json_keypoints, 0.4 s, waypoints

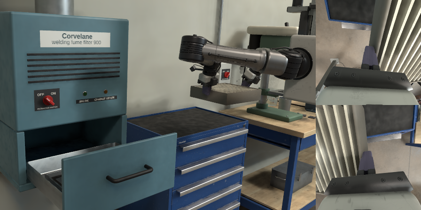R 469 -87 253, 45 17 -88, 9 -99 -14, 0. L 465 223 253, 26 -16 -95, -2 -99 16, 0. Base. Camera -680 1451 550, 76 -61 -22, -62 -79 4
{"right": {"points": [415.1, -107.1, 358.5, 467.8, -77.0, 254.5, 469.6, -96.7, 251.6]}, "left": {"points": [434.3, 242.1, 367.8, 465.2, 213.6, 255.0, 465.6, 233.3, 251.9]}, "base": [0.0, 0.0, 0.000]}

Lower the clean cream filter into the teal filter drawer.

{"right": {"points": [414.4, -103.7, 359.8, 467.2, -72.0, 256.3, 469.2, -91.7, 253.2]}, "left": {"points": [432.9, 238.7, 369.1, 463.7, 208.6, 256.6, 464.2, 228.3, 253.2]}, "base": [0.1, -0.1, 0.000]}
